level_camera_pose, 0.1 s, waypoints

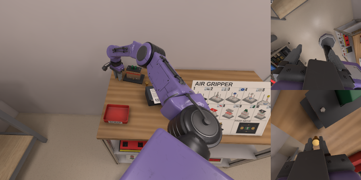R -124 619 649, 0 100 -1, 78 -1 -62, 25. L -544 159 -180, 0 100 0, 64 0 77, 94. Base. Head -50 49. Camera 669, 0 76 65, 100 0 0
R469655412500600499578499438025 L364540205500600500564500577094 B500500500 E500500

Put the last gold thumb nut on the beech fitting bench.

R469655412500600499578499438016 E501500
